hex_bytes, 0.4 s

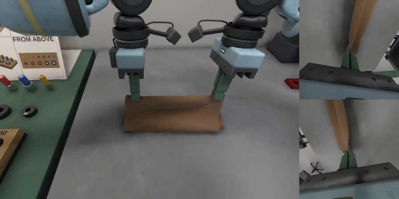R 168 269 243, -5 97 -24, -1 24 97, 2. L -35 268 242, 0 97 -23, 1 -23 -97, 2. Base. Head 0 50. Camera 348, 0 77 64, 100 0 0

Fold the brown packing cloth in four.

7F397F8A79697FB815FFF80168489F69580B807FFF800800800800800
